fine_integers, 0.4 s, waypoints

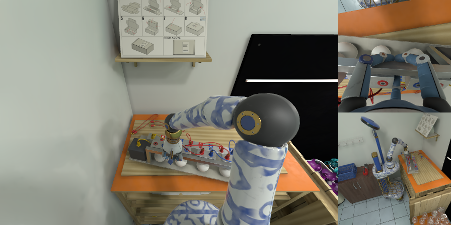R 406 138 982, 0 0 -100, 61 79 0, 4, tips 0 -9 137, 8 4 136, -6 11 138. Base. Head 0 40. Camera 25 156 1607, 76 0 -64, 0 -100 0
40608,13790,98241,10123,29737,74,361,0,-861,13699,759,378,13633,-605,1074,13784,0,0,0,16,7004

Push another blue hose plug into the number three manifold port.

40989,11650,99319,10019,29755,131,0,0,-348,13199,279,162,13255,-332,138,13194,11,-16,-9,17,7009
